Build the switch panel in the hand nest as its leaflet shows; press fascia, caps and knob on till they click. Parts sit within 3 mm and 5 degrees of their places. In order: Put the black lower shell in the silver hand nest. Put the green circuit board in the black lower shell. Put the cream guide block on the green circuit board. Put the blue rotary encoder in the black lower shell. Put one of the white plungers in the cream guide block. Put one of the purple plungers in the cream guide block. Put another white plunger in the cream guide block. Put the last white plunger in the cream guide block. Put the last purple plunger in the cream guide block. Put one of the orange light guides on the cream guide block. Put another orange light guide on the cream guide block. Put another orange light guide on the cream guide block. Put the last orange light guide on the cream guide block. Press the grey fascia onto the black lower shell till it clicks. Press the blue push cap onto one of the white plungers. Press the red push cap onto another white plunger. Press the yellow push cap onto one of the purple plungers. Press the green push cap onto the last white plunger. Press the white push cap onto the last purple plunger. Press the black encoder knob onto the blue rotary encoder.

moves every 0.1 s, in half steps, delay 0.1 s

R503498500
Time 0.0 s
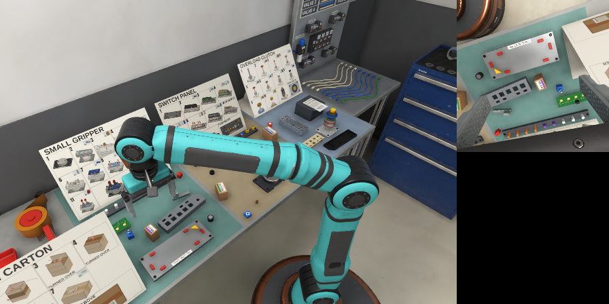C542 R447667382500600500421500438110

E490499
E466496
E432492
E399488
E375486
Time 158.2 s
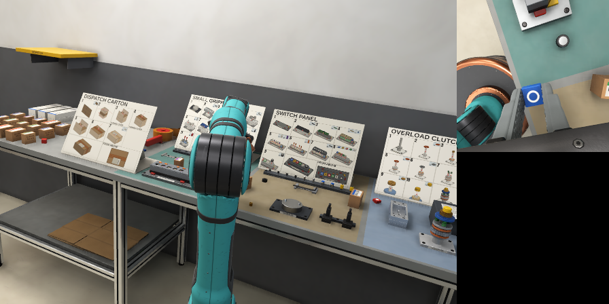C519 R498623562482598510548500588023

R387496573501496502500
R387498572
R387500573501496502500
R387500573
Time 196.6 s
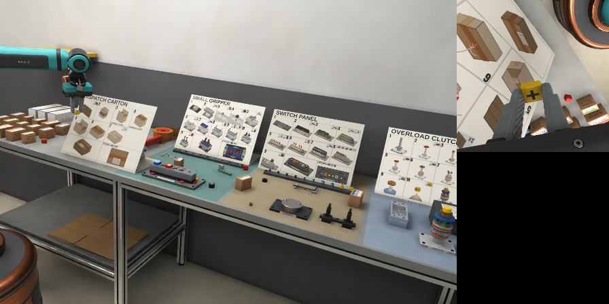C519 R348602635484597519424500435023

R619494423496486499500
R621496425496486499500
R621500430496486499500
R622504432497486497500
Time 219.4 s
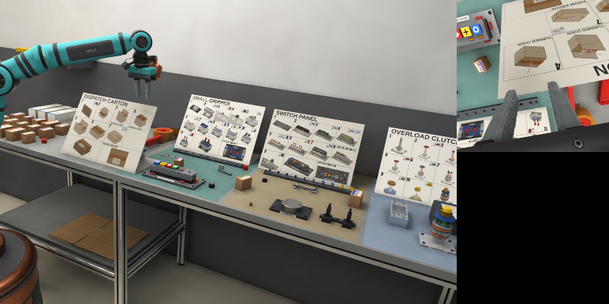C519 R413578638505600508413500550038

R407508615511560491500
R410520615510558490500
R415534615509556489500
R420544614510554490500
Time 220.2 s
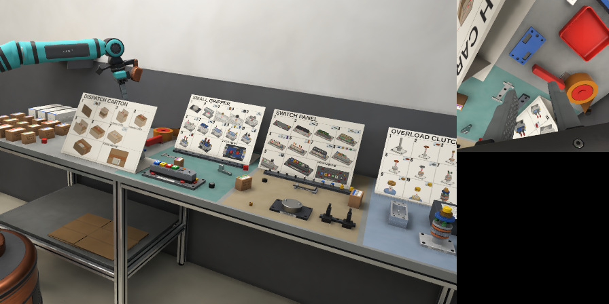C519 R382595679526596507472501596038

R420590572505566480500
R417594562503568478500
R422604552501568480500
R431614544500562482500
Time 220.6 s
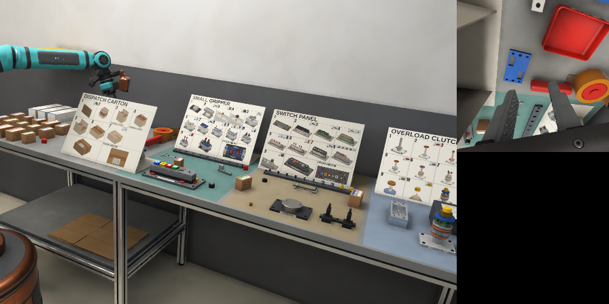C519 R370611689538593496508501600038

R446620530499552488500
R463616519499540492500
R477600508499526496500
R489578504499514498500
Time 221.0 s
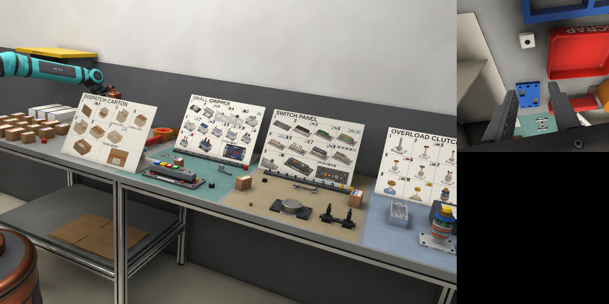C519 R363632694541590484535500594038

R496548500500506500500
R497526499
R497510499
hold
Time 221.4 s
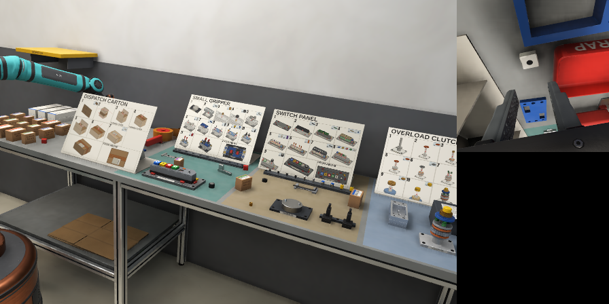C519 R362638694541590483537501593038

hold
hold
R500504500502500499495
R500512500
R500528500
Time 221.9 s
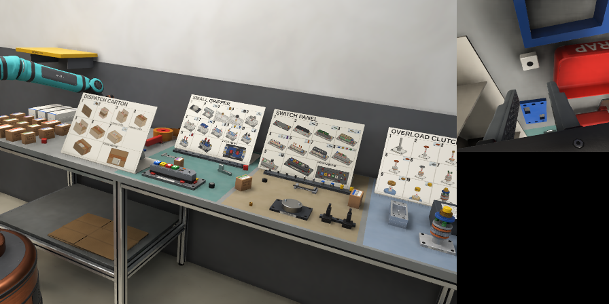C519 R362640694541590484537500593033

R500540500500502500500
R500546500
R500546500
R499532498
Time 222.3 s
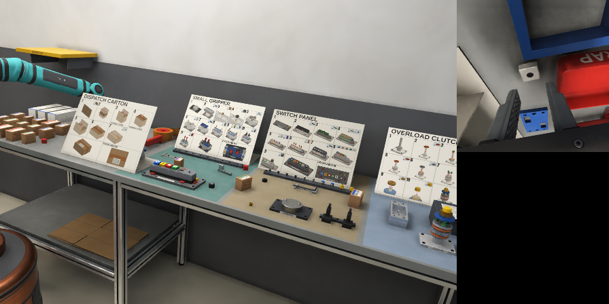C519 R363647695540590483538500592033

R498520496
R499508498
R499504498
hold
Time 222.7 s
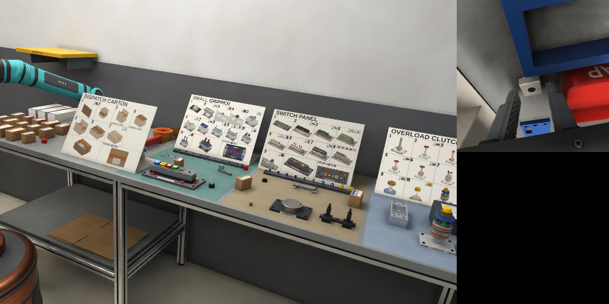C519 R363651694541590483538500592033

R497498499500500500467
hold
hold
hold
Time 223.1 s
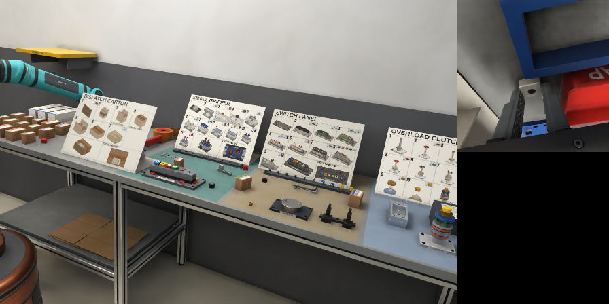C519 R363651694540590483538500592023

R499498498
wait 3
R497486499
R497470499
R499444498
R501422497
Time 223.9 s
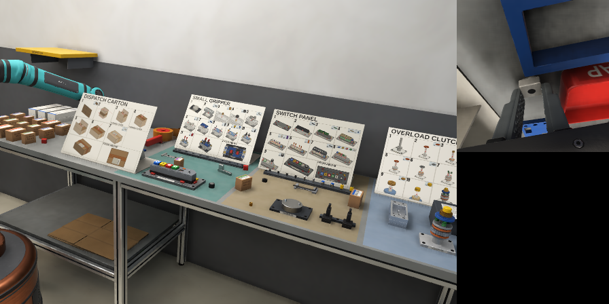C519 R363648694540590483538500592023

R504398494500504500500
R511382489
R524374479500506500500
R537374469
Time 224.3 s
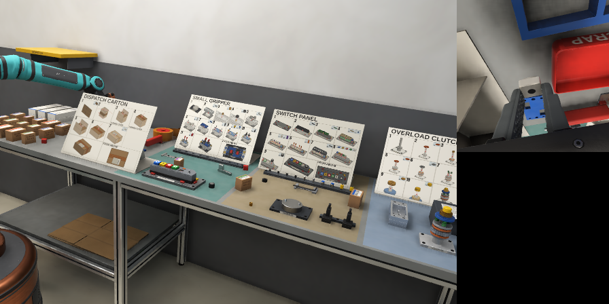C519 R365628693540590483540500592023

R550378459
R557384451499498498500
R566394442499496498500
R572400435499494498500
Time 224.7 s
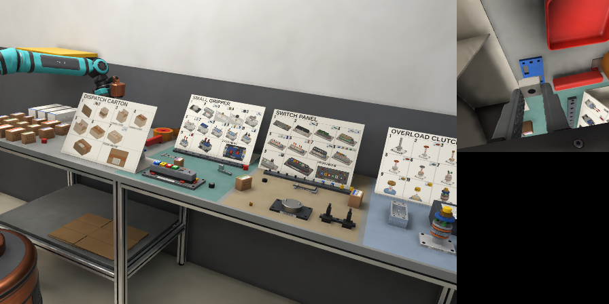C519 R373609686540590483540500592023

R578408429499494498500
R582414426499492498500
R583420423498492496500
R582424420499494496500
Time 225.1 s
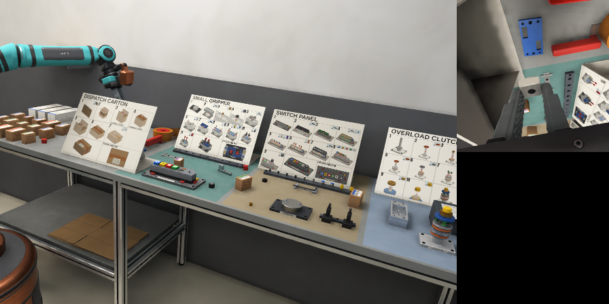C519 R387593674541590484536500593023

R581426416499496496500
R578430412499496498500
R577434406
R575442399499500498500
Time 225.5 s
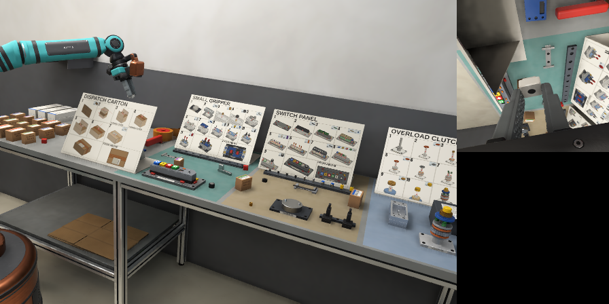C519 R404580657542590486533500595023

R575452393
R575464392499504498500
R575480389499504498500
R578498392499504498500
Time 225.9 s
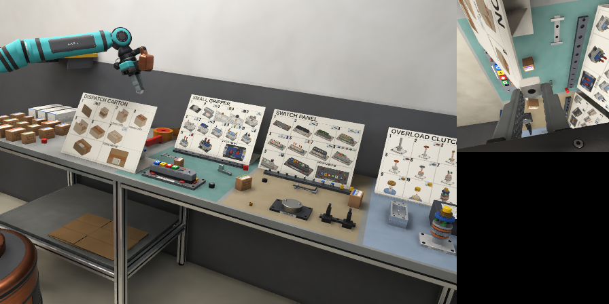C519 R416573640542590485534499594023

R581518394499504498500
R582534399
R582550405499504498500
R580562412499504498500
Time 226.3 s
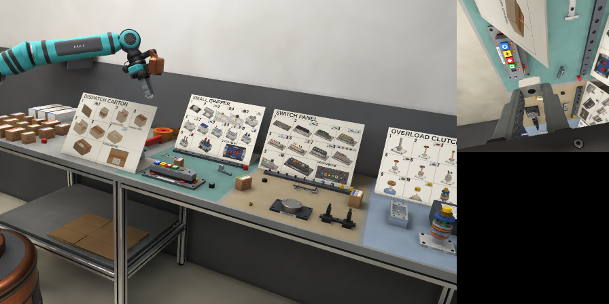C519 R431577622542589485536499593023

R578572418499504498500
R577578422497504499500
R574584427497504499500
R573588429500504500500
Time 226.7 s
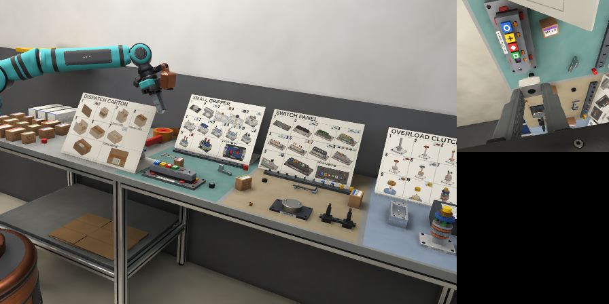C519 R447592606542589483538500592023

R569592432500504500500
R567598437500504500500
R562602441500504500500
R557606447500504500500
